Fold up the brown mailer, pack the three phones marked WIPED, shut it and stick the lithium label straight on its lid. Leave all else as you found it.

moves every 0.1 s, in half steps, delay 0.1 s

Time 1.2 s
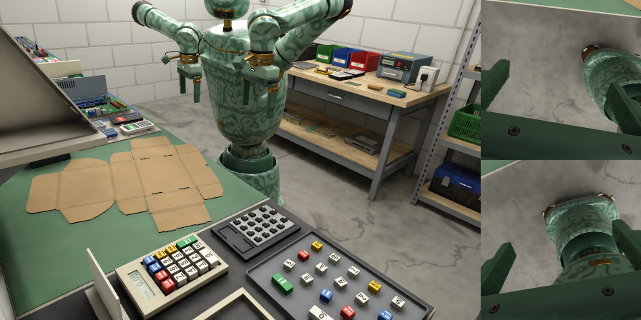C528 R458597555500600499446501584110e407531606 L517579474500600500445500584110e572508518

hold
R502494501e503490503 L502494501
R501484503e514466509 L501484503e504488499
R501472503499500502500e523444514 L503470503499500502500e509474499
R501458503e526434517 L503460503e509462497
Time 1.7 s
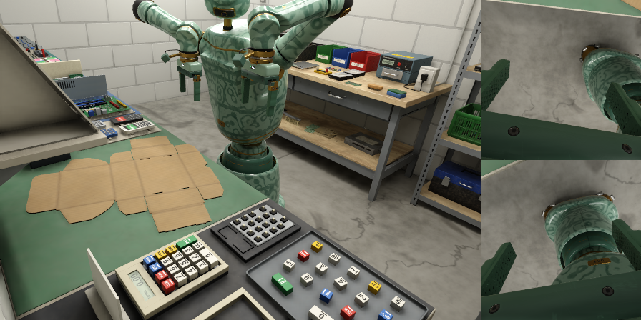C528 R458595555500600499446500584110e408528606 L517577474500600500445500584110e572507518

R504448501e526432517 L503450503e507456498
R502444501e525436519 L502444501e504456499
R499452502e520446515 L500450500e505460497
R500458500e515452511 L499460502e506462496
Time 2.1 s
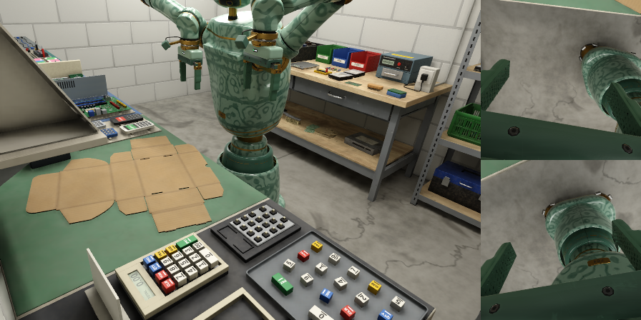C528 R459584555499600499446500584110e414513610 L518565474499600500445500584110e574498518

R500464500e514458509 L500464500e506462494
R499462502e514458509 L502462501e506460496
R500458500e513456511 L500458500e506460496
R500458500e514456509 L499458502e504460495
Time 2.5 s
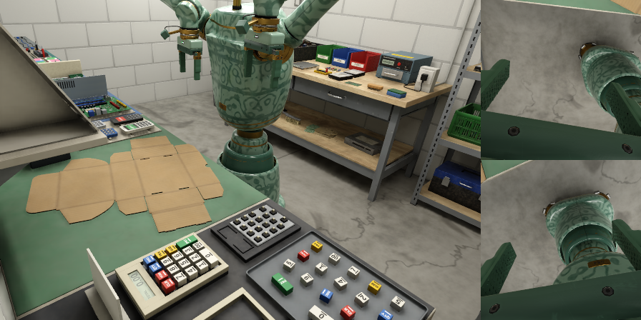C528 R459575555499600499446500584110e418503612 L518557474500600500445500584110e575490517

R500460500e514456509 L500458500e504460495
R500460500e514456509 L500458500e504460495
R500458500e512456508 L500458500e504460495
R499460502e512458508 L500460500e503462492
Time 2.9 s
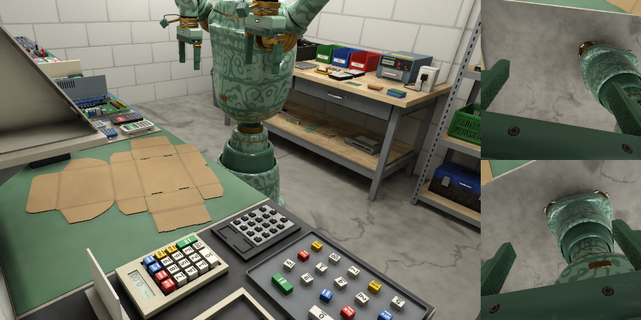C528 R459567555499600499446500584110e421494614 L518548474500600500445500584110e575481516

R499464502e510460508 L498464499e503464492
R498472499e508464503 L498472499e502466488
R498486499501500498500e504478499 L499486502e501480490
Re502492501 L500496500500500500500e500494494
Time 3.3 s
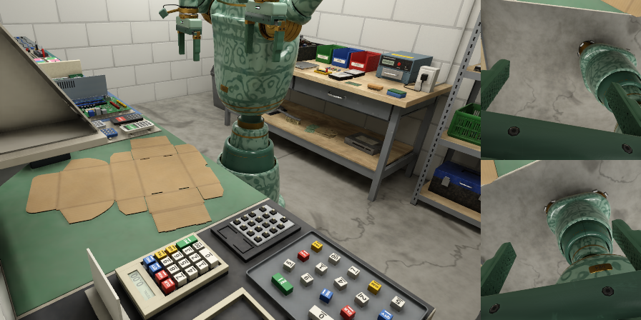C528 R458560555499600499446500584110e423485615 L518541474500600500445500584110e576473514

Le499502497
hold
L499496502
hold
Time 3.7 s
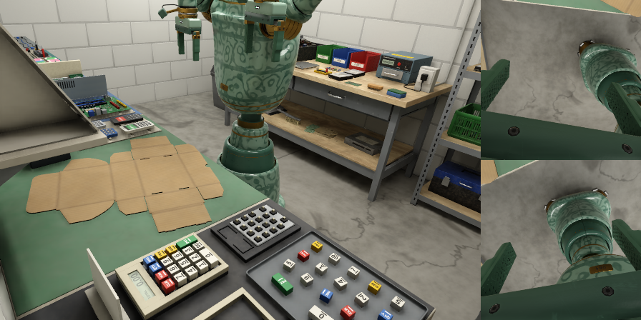C528 R458560555500600499446501584110e423484615 L517542473500600500445500584110e576472513

B501502501
B504509503
B507520505
B511531508
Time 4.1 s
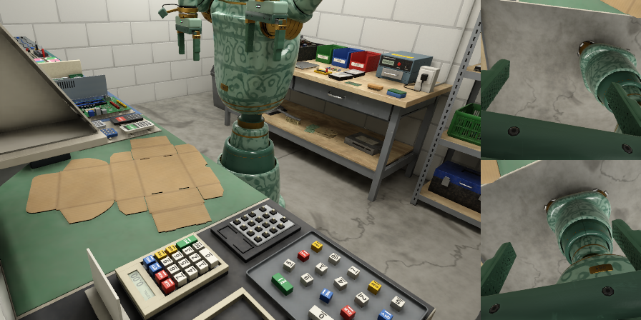C528 R459560553500600499445501584110e423484613 L518541472500600499445500583110e577472512

B514540511
B517547514
B520553515
B521558516
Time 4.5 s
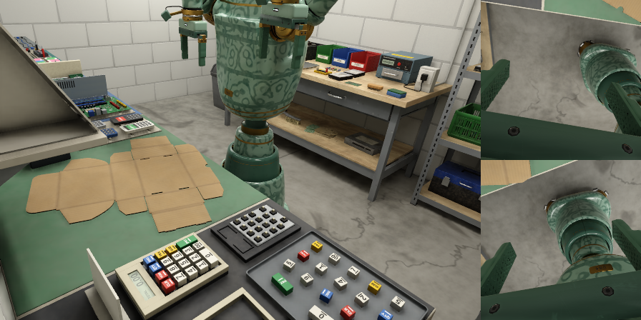C528 R466560531500600499442501582110e428484594 L528541452500600500442500581110e584472497

B522560517
B522560517
B521559516
B519555515
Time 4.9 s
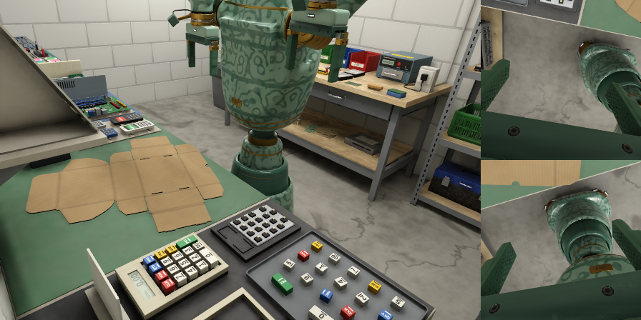C528 R477560502500600499438500579110e435484562 L543542426500600500438500578110e596472474

B518550514
B516543512
B513534510
B509524507
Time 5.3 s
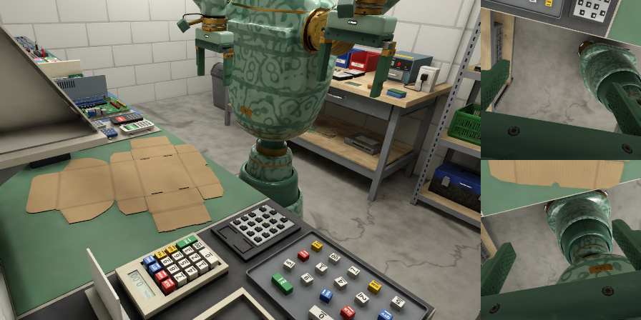C528 R486560481500600500435500576110e443484537 L555542407500600500435500576110e608472455

B505514504
hold
hold
hold
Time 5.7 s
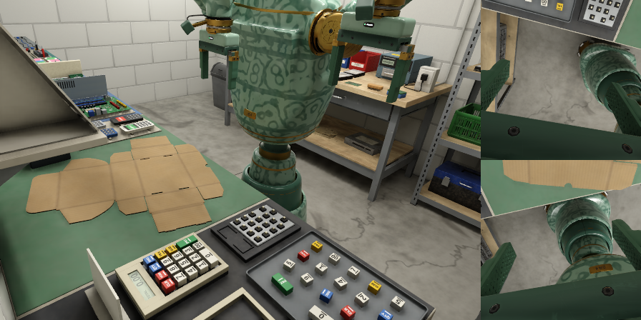C528 R489560473500600500434500575110e446484528 L559541401500600500434500575110e612472448

hold
hold
hold
hold
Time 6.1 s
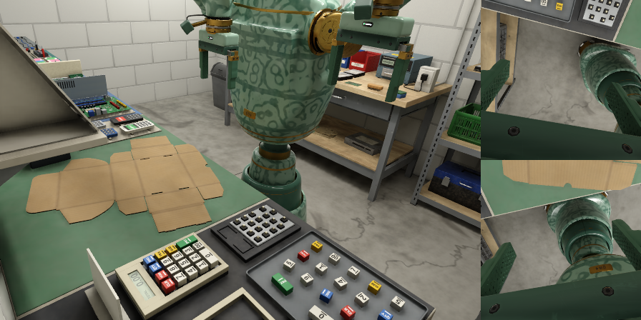C528 R489560473500600499434501575110e446484528 L559541401500600500434500575110e611472449

R476524528498506499460 L499498502500500500460
R452550554497512497460 L500500500500500500460
R442560567495514496460 L499498502500500500460
R442558567495514496462 L499498502500500500460
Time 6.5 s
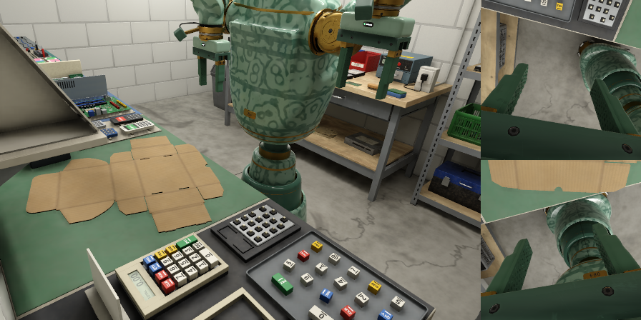C528 R482567480501600498439503579070e440486533 L559541401500600500434500575070e611472448

R447558564495514496500
R450562561495514496500 L502500501
R449568559497514497500
R451572557497514497500
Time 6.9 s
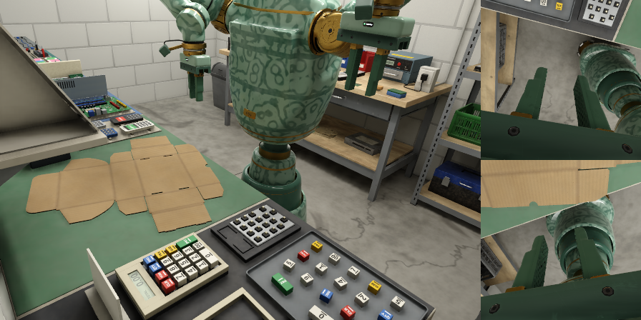C528 R470580494504600493448508585032e428491545 L559541401500600500434500575032e612472448

R455576552494512498500
R461580548494512498500
R464584545497514497500e463576547 Le500500500
R466580537497514497500e466592552
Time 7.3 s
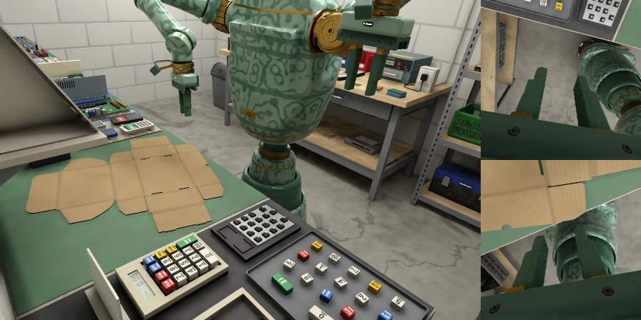C528 R461598504505599489456512589032e419503556 L559541401500600500434500575032e612472449

R479550525e478564539
R492516510
hold
hold
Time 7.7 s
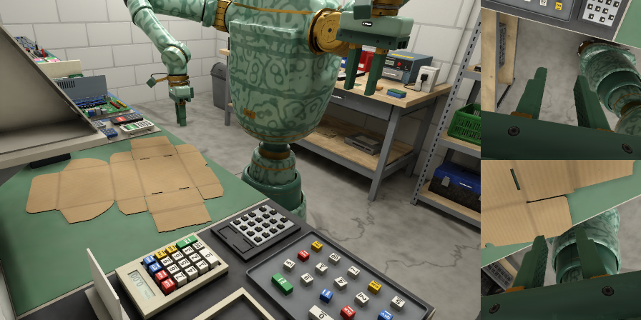C528 R457607509506599487461514591032e414516564 L559541401500600500434500575032e612472448

hold
hold
L499498502
hold
hold
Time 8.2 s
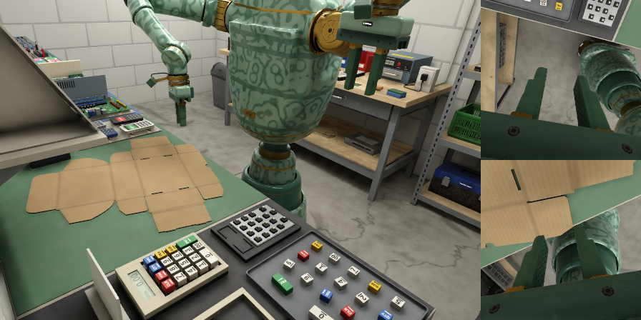C528 R457606509506599488461514591032e414515564 L559541401500600500434500575032e612472448

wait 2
L504504499499498502500
L509512497503496503500e515518494
L513524494504492506500e524532485
L516536491506490508500e532546479
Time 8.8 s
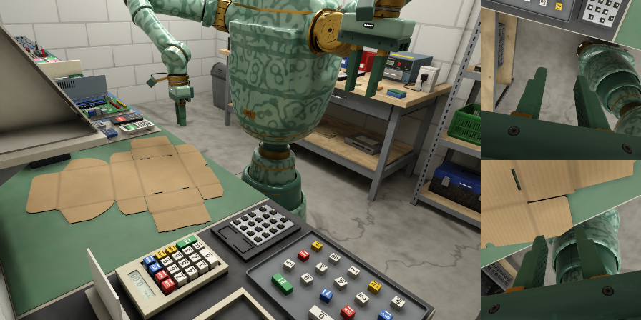C528 R457606509506599487461514591032e414515563 L559542401499600500433499575032e613473448

L515548492509490510500e536558474
L511560493511490510500e536572468
L499572496513488511500e534584461
L487584500515490511500e525596456
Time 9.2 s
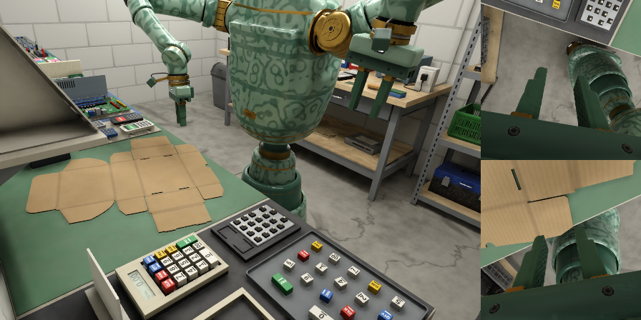C528 R457606509506599487461514591032e414515564 L562551399492600506429490569032e620486442

L473592506518494510500e515606450
L456596513518498508500e501614448
L436596521516502508500e484618446
L416596531513506504500e464614444
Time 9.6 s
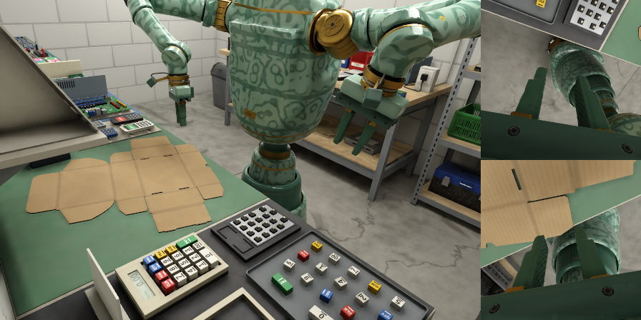C528 R457606508506599487461514591032e414515564 L557572400483597519426475562032e624508432

L401586538511510504500
L392576546508516503500e429598449
L383564552502520501500e411586451
L380548555498522499500e399566455
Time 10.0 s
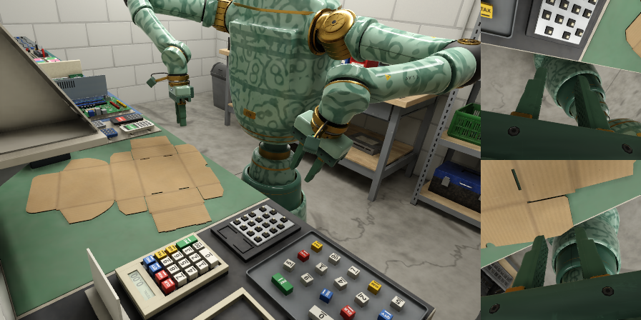C528 R457606509506599488461514591032e414515564 L540590406482594529430467564032e612532420

L383538560494524498500e394550462
L390528558490524499500e389538471
L401518555485524499500e395526479
L413510553484522499500e401514486
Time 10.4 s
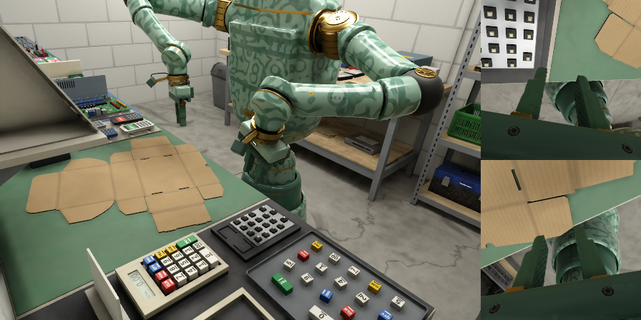C528 R457606508506599488461514591032e414515563 L511601420490595529444471577032e589544412

L423504546484520499500e410504491
L436500540485516501500e423498495
L451498532487514502500e441496499
L465498524489510501500e455496502
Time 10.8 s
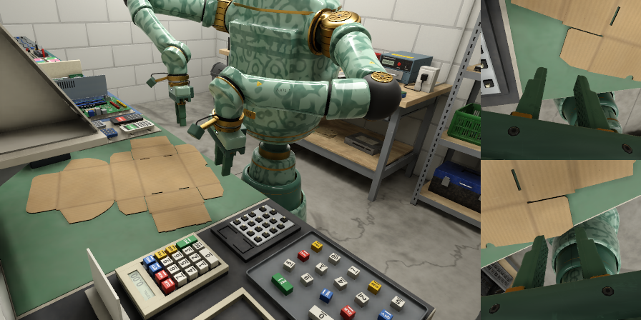C528 R457606509506599488461514591032e414515563 L494603430494598518456481588032e569546410

L478498514493506502500e472496501
L491498508
hold
L500498500500500500500
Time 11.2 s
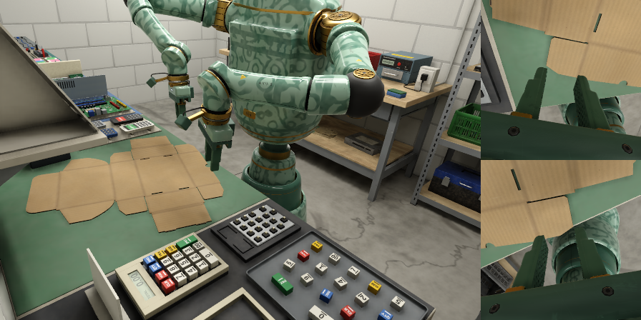C528 R457607509506599488461514591032e414515563 L489603433494599513461486591032e562545410

hold
hold
R496532501 L503544499
R494566500e492570504 L505588497
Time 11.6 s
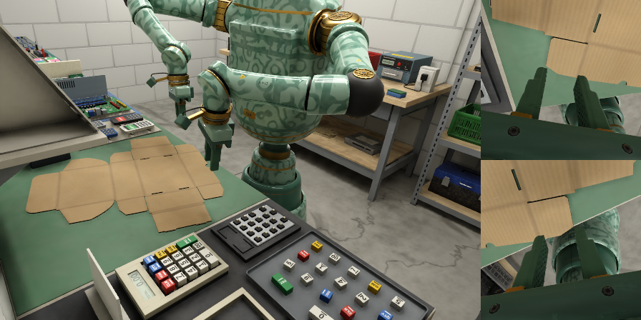C528 R457606509506599487461514591032e414515564 L489603433494599513461486591032e562545410

R494580500e494584504 L503606497
R496576501e499564497 L501598498
R500552500497502501500 L502566501
R500524500 L502530501
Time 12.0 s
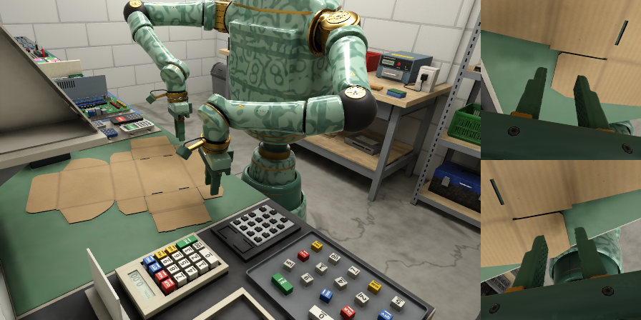C528 R455622508506599488461513591032e413530563 L489623432495599513461486591032e562555413

R499512502 L503514499
R499512502 L502512501
R500508500 L502510501
hold
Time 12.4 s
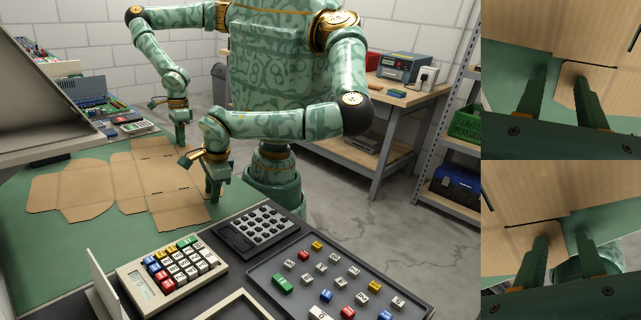C528 R455626508505599487462514591032e413533563 L489627432494599512461486591032e562557414

hold
R503506491 L498506512
R508504482 L495504521502502501500
R510502478 L494502525
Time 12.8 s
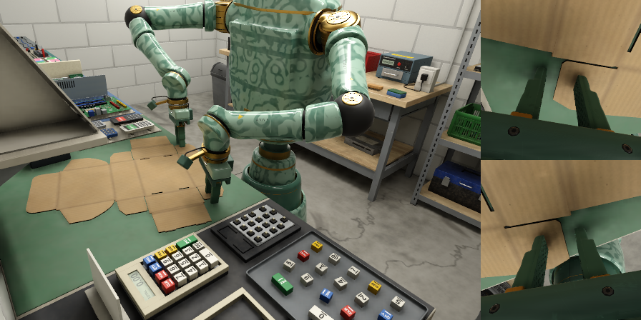C528 R455626508505599487462514591032e413533562 L489627432495599512461487591032e561557414

R508502484 L494502523
R502502494499496497500 L503502522502496501500
R497502503498490499500 L513502525502492501500
R493502508496488499500 L519502532504488501500
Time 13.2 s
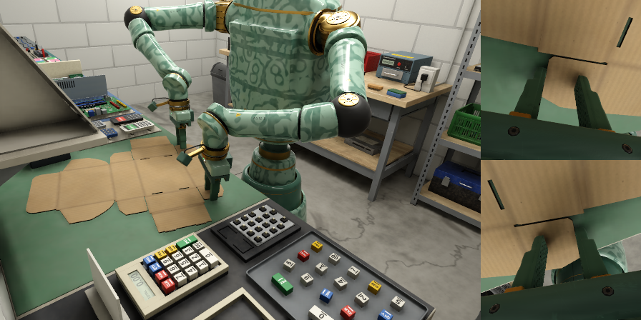C528 R457626505505599488462513591033e414533559 L489627436495599512461487591034e561558414

R492502510496486499500e494510530 L523502537504486501500
R492502512498484499500e495516532 L526502542504484501500
R492502512499484497500e497514528 L527502545504484499500
R492502512499484497500 L527502545504482499500
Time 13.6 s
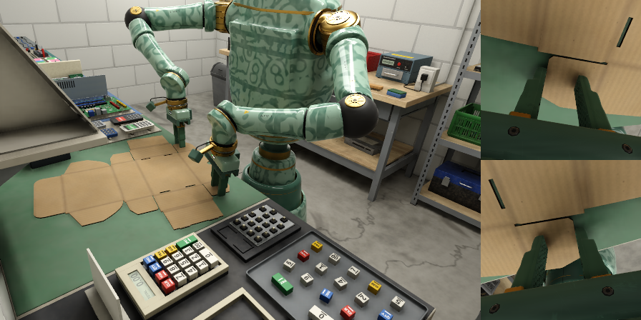C528 R455626508506599488452513587033e413534563 L494627442493599510452488587034e564558414

R490502511498482499500 L527502545504482501500
R490502509498482499500 L523502544504484501500
R493502508499484497500 L522502541504486499500
R494502506499488497500 L518502535504488499500
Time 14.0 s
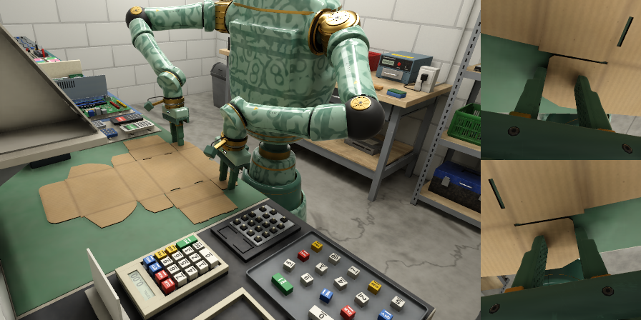C528 R452626511507599489441513580033e413534567 L499627450492599510442487580034e568559414

R496502505498490499500 L514502532504490501500
R499502504 L508502522504494501500
L504502514
hold
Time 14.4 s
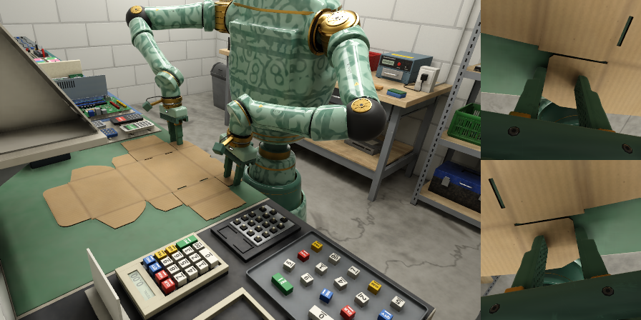C528 R451626512508599490436513576033e412533569 L502627454491599509436487576033e569560414

R503502499
L499502508
R506502496 L496502507
R510502491499502497500 L491502508504502501500
R510502489 L489502507504504501500
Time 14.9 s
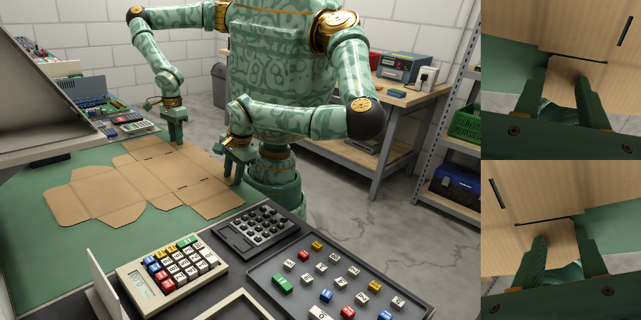C528 R451626512508599490436513576035e412533569 L502627455492599509436488576035e569560415

R510502489 L489500509
R510498489 L490496511503500503506
R510492489 L492490512
R513480487495500496505 L491480514
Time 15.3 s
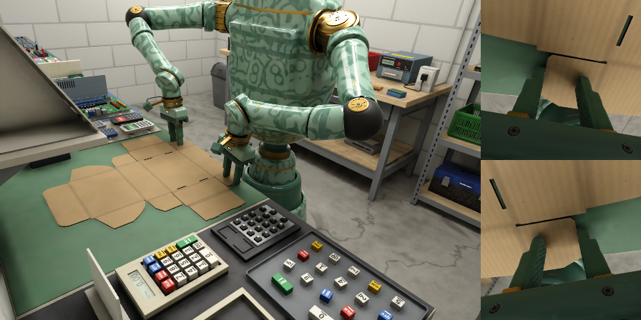C528 R451626511507599491437511577037e413533567 L502627454493599508437489577036e567560415

R515468488 L488470517
R518460483 L484460522
R523458476 L480456529
R530460468 L473460537507502504500
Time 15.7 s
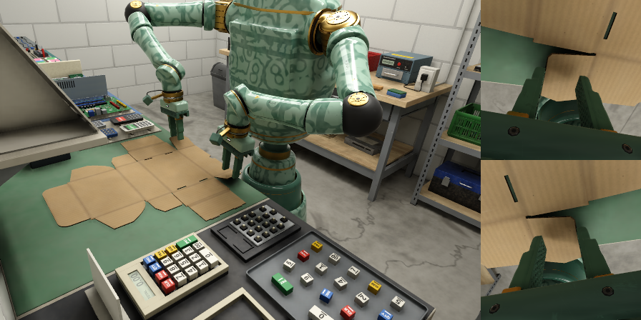C528 R452619510507599491437511577036e412529567 L501620456493599508437489577036e566557413

R537466460492498493500 L468468544509502505500
R541478453487498489500 L464478551514500509500
R544490450484498486500 L461492554517500512500
R544508450482500484500 L461508552519500513500
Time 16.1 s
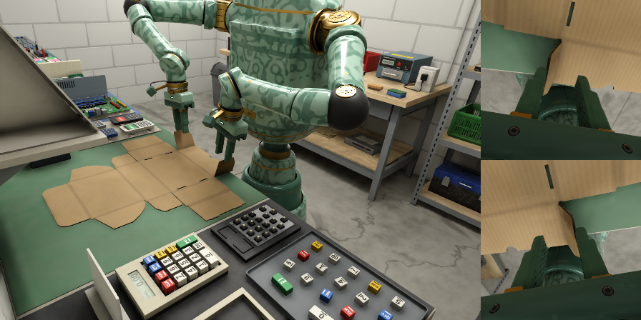C528 R459610503510599487437516576033e413524562 L494611463489599512438483576032e558554413

R541524453484500484510 L464522549519500513500
R530540466487500487500 L474538540515500511500
R520554477489500488494 L480546529514500509500
R515536482487500487500 L483532520511500510500
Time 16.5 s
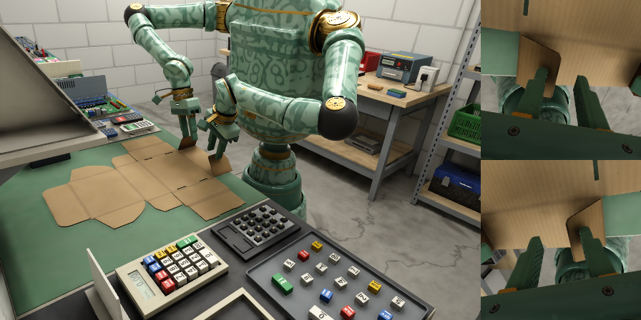C528 R466615494519596477439530574042e414531558 L487616473481595523440470574031e555561416

R511528491488500492500 L492528512509500510500
R508526494493500496500 L496526505506500506500
R506520496 L497520503
R501514498 L499514502
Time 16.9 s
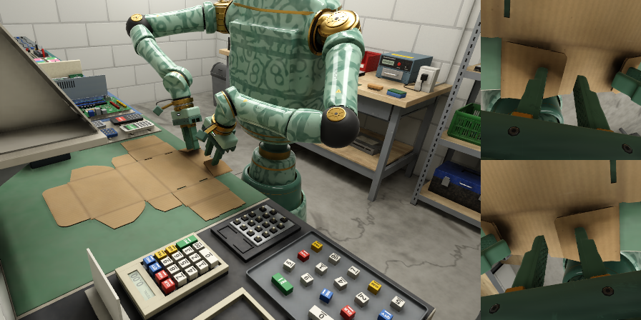C528 R468621491524593471441537571032e415539559 L485622475476593529442463572031e558567419

R500510500 L499510502
hold
hold
R467482497503500503500 L490480467497500497500
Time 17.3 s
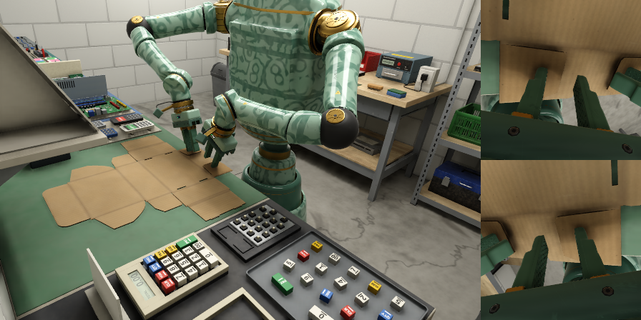C528 R468622491524593471441538571032e415541559 L485624475476593529441463572031e558568420

R431462492508500507500 L480460434492500493500
R411458487510500508500 L474458415490500492500
R411470489510500508500 L472470413491500490500
R407486488509500510500 L469486409491500490500
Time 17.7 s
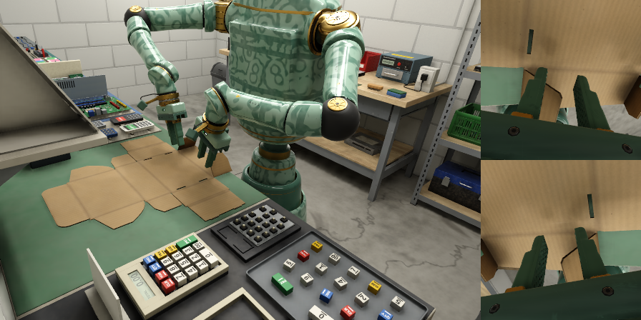C528 R454616489520595476439531573032e414533561 L481617461481595524440470574031e556561416

R405502487509500510500 L467502411490500492500
R403510486510502508500 L467510409490500492500
R405510487509502510500 L467510409490498492500
R405510487509500510500 L467510409488498492500
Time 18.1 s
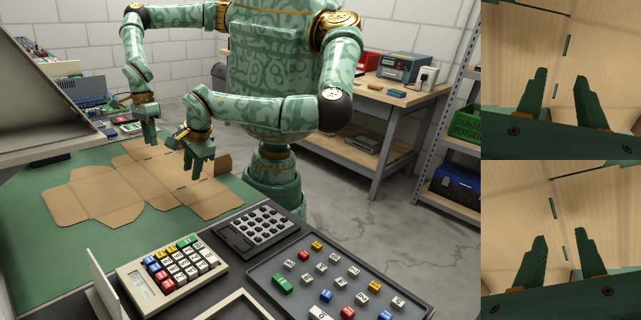C528 R436615487515597482438523575032e414531561 L474617444486597518438477576031e551556415

R407514488509500510500 L469512411489500494500
R419530490506500506500 L473530423493500496500
R440544490503500503500 L480544440
R468536494 L489538469
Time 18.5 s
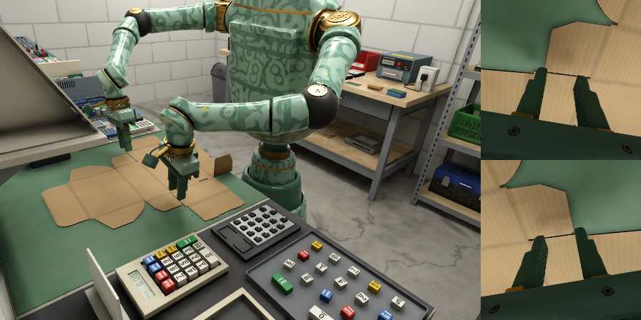C528 R415621484510599489437515577032e415534556 L467622424492599512437485576031e544555417

R490522499 L497524491
R500514500 L500514500497500501500
R502512501 L501512503
hold
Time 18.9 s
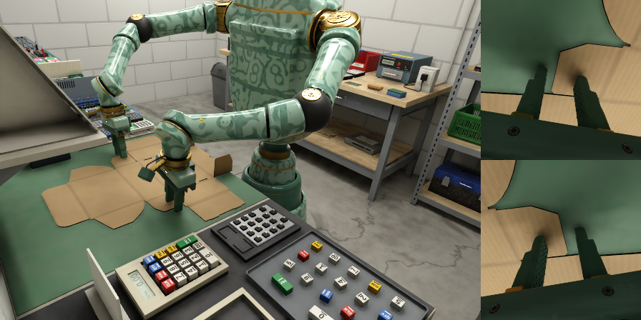C528 R412625484509599489437514577033e416539554 L466627421491599511437486577031e541558419

hold
R507508492500500500500e504498489 L496506507
R514506484 L489506513
R518506479 L485506518
